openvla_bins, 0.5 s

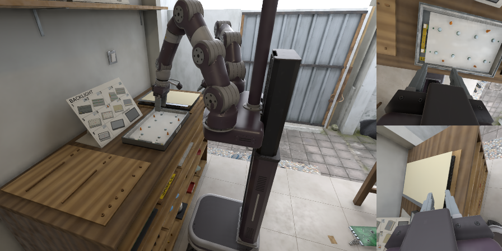R 94 -256 1455, -49 27 83, 83 45 34, 30. L -147 -101 1046, -14 83 54, 32 -48 82, 58. Base. Camera 637, -1 -87 -50

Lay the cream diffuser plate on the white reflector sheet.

128 124 144 120 117 196 82 128 127 128 128 128 128 164 128 128 128
